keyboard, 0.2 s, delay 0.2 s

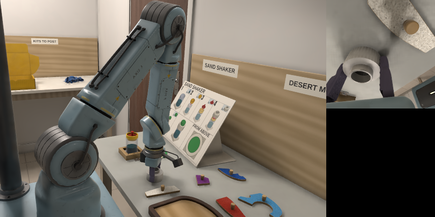R -14 490 807, -1 100 0, -27 0 -96, 58. Base. Camera 510, 1 28 96, 100 -5 0

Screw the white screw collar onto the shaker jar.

> a5 r13 w12 q3 x10
